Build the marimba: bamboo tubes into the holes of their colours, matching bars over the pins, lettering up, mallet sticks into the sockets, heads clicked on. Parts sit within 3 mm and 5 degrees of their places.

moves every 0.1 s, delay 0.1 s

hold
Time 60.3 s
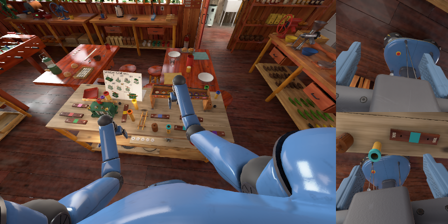C553 R516664386500600500598500519094e536629313 L411693333500600500598500519094e437649259 E490553

E508504
E525511
E540517
E539517
hold
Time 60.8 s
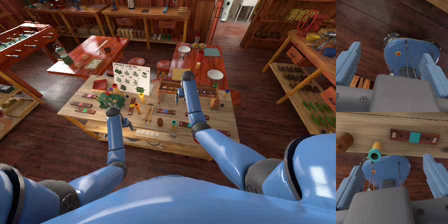C556 R532663384500600500600500508094e545628309 L423692343500600500600500508094e441648267 E496556

hold
hold
hold
hold
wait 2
R496508496501500500469
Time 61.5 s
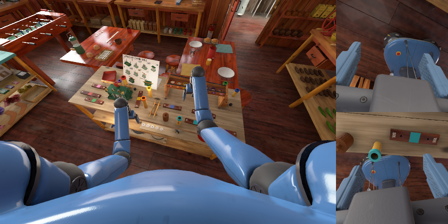C558 R542662383500600500600500502094e549628307 L430692349500600500600500502094e443648271 E500557

R491517491503500500500
R485527486505500500500
R481535482506500500500 L500499499
R479539480506500500500
R479540480506500500500
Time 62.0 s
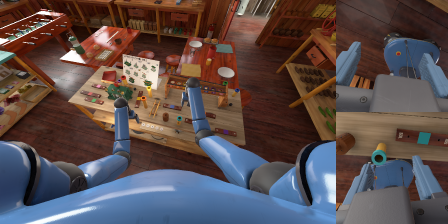C558 R535676376500600507600500502063e548635297 L430692349500600500600500502094e443648271 E500557

R480541481506500500500
R482540483505500500500
R486532487504500500500
R491523491503500500500
R496511496
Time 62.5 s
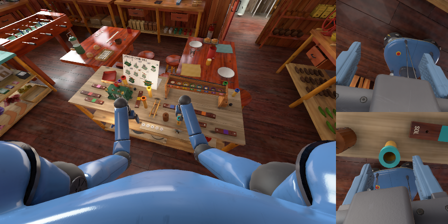C558 R526696367500599517600499501063e546644281 L430692349500600500600500502094e443648271 E500557

R499503498
hold
hold
R499513502
R499525503500500501494
R499525502
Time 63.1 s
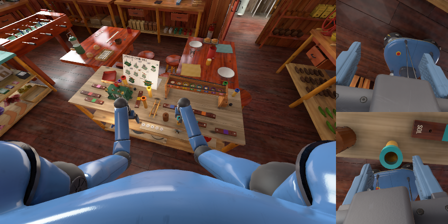C558 R525700367500598517600500501063e546645280 L430692349500600500600500502094e443648271 E500557

R499519502500499500492
R499513501
R500508500501500500500
R500504500
hold
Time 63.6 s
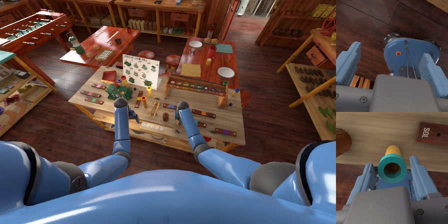C558 R524710368500598517600500502055e546644280 L430692348500600500600500502094e443648271 E500557

hold
R500500500500500500460
R500500499500500500460
R500499500500500500460
R500499500500500500460
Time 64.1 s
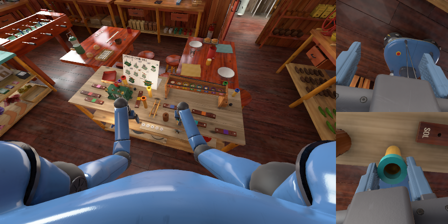C558 R524710367500598518600500502043e546644280 L430692349500600500600500502094e443648271 E500557

R500498500500500500490 L498499500500500500477
R500491499500500500490 L491498504501499500500
R501481501500500500490 L481498508503498500500
R505471506 L469496513505496501500
R510463511 L459494517506495501500
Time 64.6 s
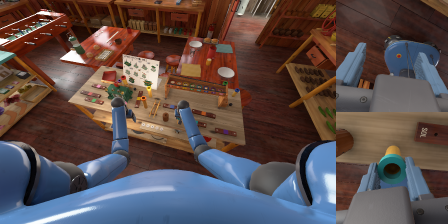C558 R525705368499598518600500502042e546644280 L424691351500600503600500504072e442647272 E500557

R514459515501500500500 L454493519507495501500
R516459517 L452494519507495501500
R518459517 L452493519508495502500
R520459517 L452492519508495502500
R520460517 L453492519507495501500
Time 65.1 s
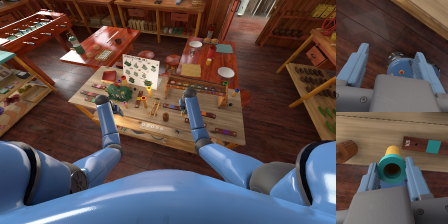C558 R533682377499598519600500502042e548641287 L398688361497599516599501514071e433644279 E500557

R520460517500500501500 L453492519507494501500
R520460517 L453493518507494501500
R520460516 L456493517507495501500
R519461516 L465493513506496502500
R518463515 L476495509504497501500
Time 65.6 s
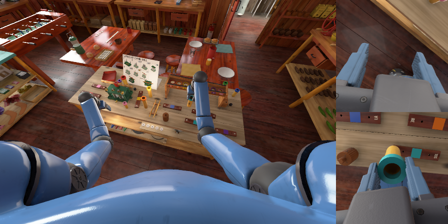C558 R544660386498598519600501502042e551634300 L373684370493596528597500524071e421636287 E500557

R515470511 L488498505
R511480507 L497498502501500501500
R505490503
R501496501
hold
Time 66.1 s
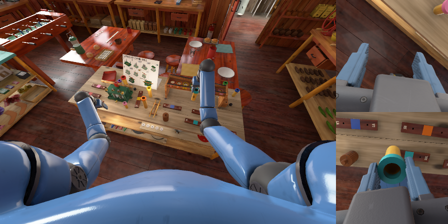C558 R550649391498598519600501502042e553627308 L368683372492595530597500525071e417634289 E500557

hold
R500500500
B502501499
B505502497
L500500500 B508504496
B511505494
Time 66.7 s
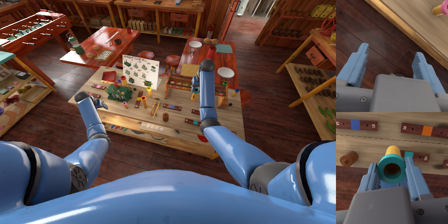C558 R550649391498598519600501502042e553627309 L368683373492595530597500525071e417634289 E500557

B515506492
B518508491
B520509490
B523510488
B525511486
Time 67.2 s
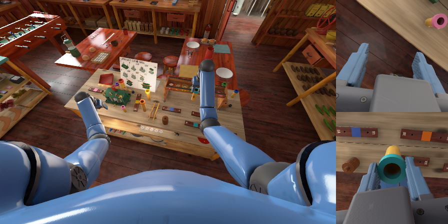C558 R550649391498598519600501502042e553627308 L368683372492595530597501525071e417634289 E500557

B527512485
B529513484
B531513484
B532514483
B532514483
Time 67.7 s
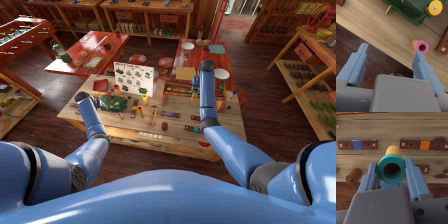C558 R550649391498598519600501502042e553627309 L368683372492595530597500525071e417634289 E500557

B532514483
B533514483
R501499499500500501500 B533514482
B532514483
B531514484
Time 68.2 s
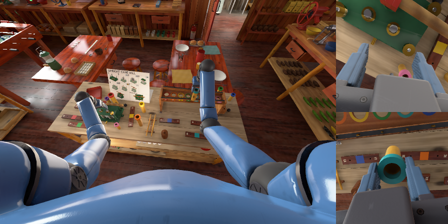C558 R550649391498598519600502502042e554627308 L368683372492595530597500525071e418634289 E500557

B530513484
B528512484
R500499499 B525511486
B523510488
B521509489
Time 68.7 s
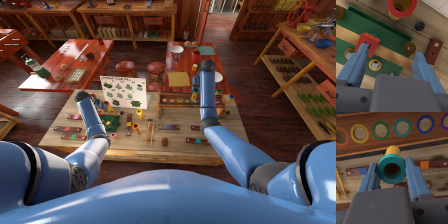C558 R550649391498598519600502502042e554627308 L368683372492595530597500525071e418634288 E500557

B519509490
B516507491
B513506493
B509504495
B506503497
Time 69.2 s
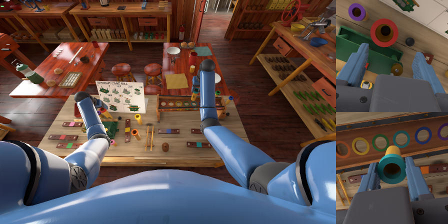C558 R550649391498598519600502502042e554626308 L368683372492595530597500525071e418634288 E500557

hold
hold
hold
hold
hold
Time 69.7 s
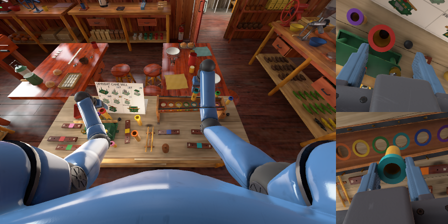C558 R550649391497598519600502502042e553627309 L368683372492595530597501525071e417634289 E500557

hold
R505507503 L494503504501499500500
R510516504499500499500 L487505506502499500500
R512526505 L485506507502499500500
R512532506499501498500 L487505506502498500500
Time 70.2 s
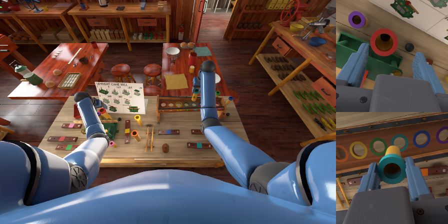C558 R552652392498598518600502502042e554627308 L365685374492595531597500526071e416633290 E500557

R508530504 L492503504
R503523501
R500512500
hold
R500499499
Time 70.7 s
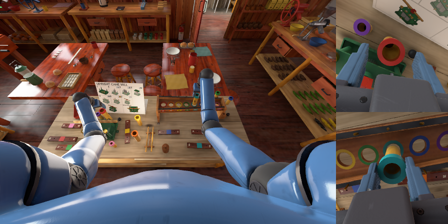C558 R555666394500599517600500501042e555628306 L362686375491594533596500528071e414630291 E500557

hold
hold
hold
R500503500501499500500
R500505500
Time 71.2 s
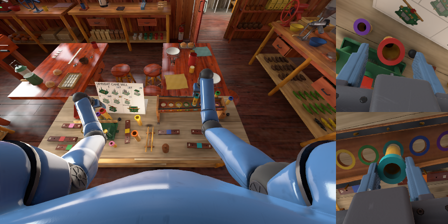C558 R555666394500598517600500501042e555628306 L362686376491594533596500528071e414630291 E500557

R500507500501500501500
R500508499
R501509499
R501510500
R500513500
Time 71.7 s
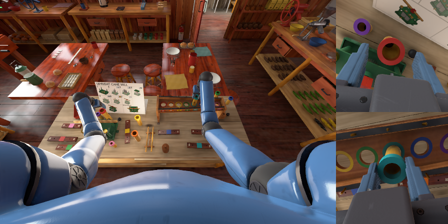C558 R555671394499598518600501502042e556630305 L362686376491594533596500528071e414630291 E500557

R500517500 L500501499
R500525500 L501508499500500501500
R500532500 L501515500500500501494
R500532500 L501518500
R500528499 L500517501500500500492
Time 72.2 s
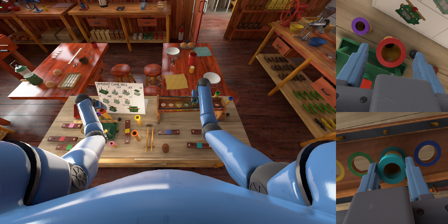C558 R555684394499598518600501502042e556631304 L362691376490594533596500528071e414631291 E500557

R500520499 L500514501
R500512500 L500508501
R500505500 L500503500
hold
hold
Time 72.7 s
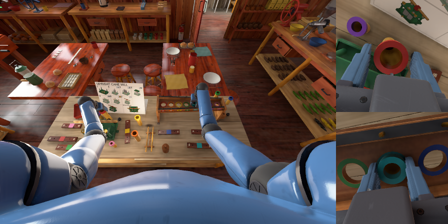C558 R555692394499598518600501502042e556631303 L362696376490594533596500528063e414630292 E500557

R500500499500500500510 L500500500500500500460
R500500499500500500509 L500500500500500500460
L500500500500500500460
hold
R500500500
L500499499500500500460
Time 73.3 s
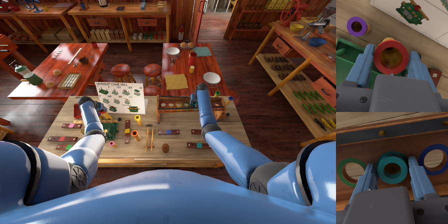C558 R555692394499598518600501502051e556631303 L362696376490594533596500528051e413630292 E500557

R500498500 L500497500500500500490
R500490500 L500489500500500500490
R500480499500500500506 L502480501500501500490
R497470494 L513472502500505500500
R493465486500499500500 L526467504501509500500
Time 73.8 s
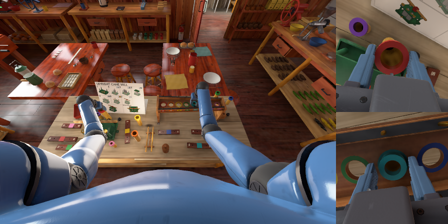C558 R555688394499598518600501502051e556631303 L362692376491594533596500527051e414630291 E500557

R488469475500497499500 L536468506501512500500
R483478464500496499500 L543472507500514499500
R478489457499496500500 L546475506499516499500
R475499455499496500500 L546477506500517499500
R474506454499496500500 L547478506500517499500
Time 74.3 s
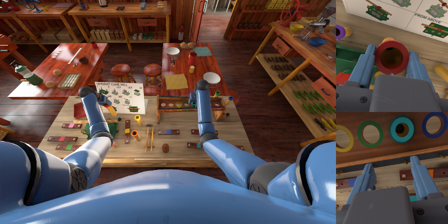C558 R548674379499598519600500507057e553639291 L382676380499594534600500504051e421634291 E500557

R474509454498496500500 L548478506499516499500
R474510454498495500500 L549479506499516499500
R474511454499495500500 L549479507500517499500
R474512455499496500500 L548479506501517499500
R475512455499496501500 L548479506501517500500
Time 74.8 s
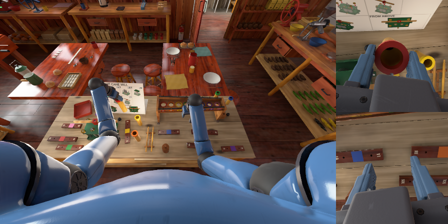C558 R534678354498598517599499515057e550648270 L408664383510594532596499473051e429634294 E500557

R475512455499496501500 L548480506500517500500
R475512455499496500500 L548480506500517499500
R475512456499496500500 L548480505500516499500
R476512459499496501500 L548481505500516499500
R481509467499497501500 L548481505501517499500
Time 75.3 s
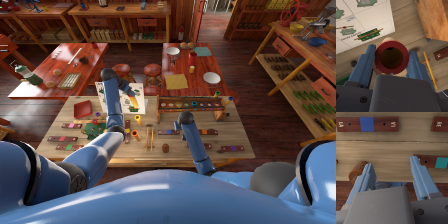C558 R521685329497599516597499522057e553652250 L434653387520594528583499444051e437632300 E500557

R487506476499498500500 L549480505501517499500
R494504488 L549481504500517500500
R498502497 L549483505500517500500
L549486504501517499500
L549489504501517499500
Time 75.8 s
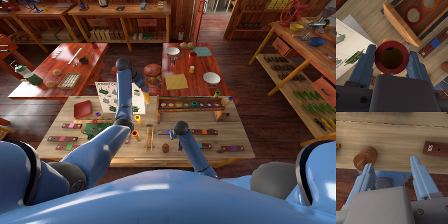C558 R515688318496599515597499525057e557652244 L461643390529594520561499421051e446625308 E500557

L548495503501517500500
R500499499 L546501502501517500500
L537512501500514501500
L525521501500511502500
R500500500 L513523501500506501500
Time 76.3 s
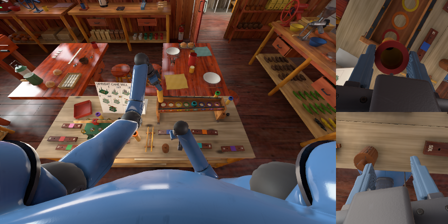C558 R515688318496599515597500525057e556652244 L486643392533594511533499406051e457619313 E500557

L504521500500502500500
L500513500
hold
hold
hold
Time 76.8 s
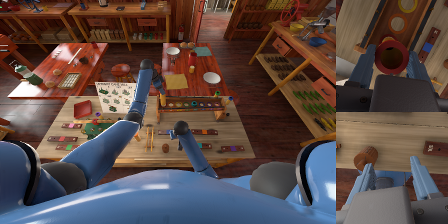C558 R515688318496599515597500525057e557652243 L490652393533594509528500404051e459620312 E500557

hold
hold
L500503499
L500506499501500501500
L500507499
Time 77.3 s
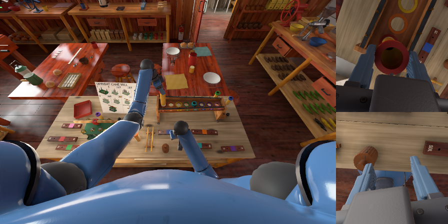C558 R515688318496599515597500525057e557652243 L490652393533594509528500404051e458620312 E500557

L501507500
L501509500
L500510500
L500512500
L500515499
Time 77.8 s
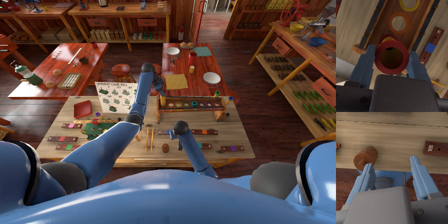C558 R515688318496599515597500525057e557652243 L490657393532594510528501404051e459622310 E500557

L500523499
L500530499
L500533500
L500534500
L499535500
